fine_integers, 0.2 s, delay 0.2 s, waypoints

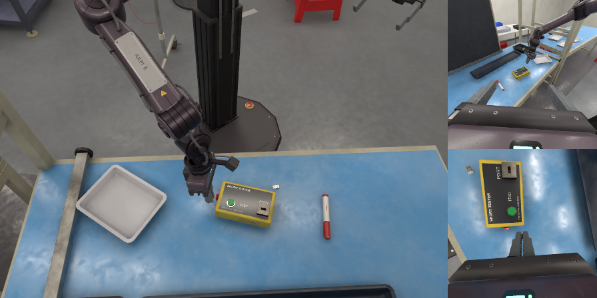R 477 -474 96, 25 1 -97, 65 -75 16, 3. L 462 73 414, 11 -90 -43, -99 -8 -8, 110. Camera 819 -696 923, -44 35 -83, 61 79 1
47722,-47440,9610,28363,10818,3665,331,46206,7343,41367,15841,-15350,10789,11000

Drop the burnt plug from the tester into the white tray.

40633,-54752,8372,27077,10911,2411,0,46171,7428,41345,15834,-15351,10803,11000
